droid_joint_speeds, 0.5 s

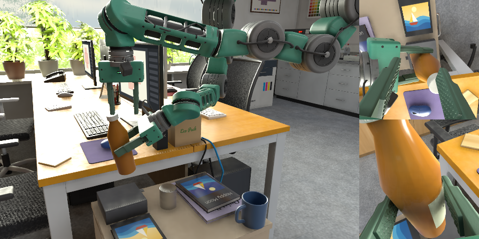R joints -28 -24 45 75 102 83 38, 530 -160 876, 71 -48 -51, -49 -86 12, 58. L joints -33 36 54 14 133 130 -141, 528 -109 995, 0 0 -100, 79 -61 0, 52. Torso joints 299. Base. Camera 889 515 1193, -64 -71 -29, -74 67 0

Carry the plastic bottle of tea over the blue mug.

[-0.24, 0.60, -0.28, -0.60, -0.66, 0.57, 0.62, 0.53, 0.00, 0.00, 0.00, 0.00, 0.00, 0.00, 0.00, 0.50, 0.000, 0.000, 0.000, 0.000]
